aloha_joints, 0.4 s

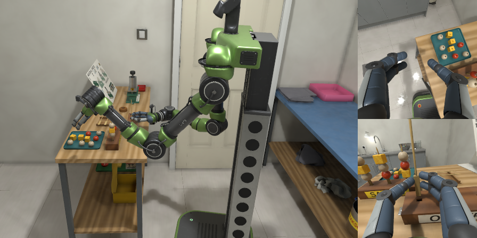R joints 28 -11 104 90 -79 2, 558 -253 97, 98 19 0, 19 -98 0, 8, tips 0 -14 145, 12 11 147, -12 12 147. L joints 2 33 101 48 -103 89, 704 147 229, 57 -10 -82, -17 -98 0, 42, tips 0 30 145, 12 -29 147, -12 -29 147. Torso joints 554. Base. Camera 78 1426 904, 11 -90 -42, -99 -14 4
[0.036, 0.576, 1.768, 0.831, -1.798, 1.562, 0.33, 0.000, 0.030, 0.145, 0.012, -0.029, 0.147, -0.012, -0.029, 0.147, 0.490, -0.200, 1.813, 1.568, -1.380, 0.041, 0.06, 0.000, -0.014, 0.145, 0.012, 0.011, 0.147, -0.012, 0.012, 0.147, 0.554, 0.000, 0.000, 0.000]

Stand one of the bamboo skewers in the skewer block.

[0.036, 0.576, 1.769, 0.831, -1.799, 1.562, 0.34, 0.000, 0.030, 0.146, 0.012, -0.029, 0.147, -0.012, -0.029, 0.147, 0.496, -0.194, 1.783, 1.572, -1.395, 0.017, 0.00, 0.000, -0.009, 0.144, 0.012, 0.007, 0.145, -0.012, 0.007, 0.145, 0.554, 0.000, 0.000, 0.000]
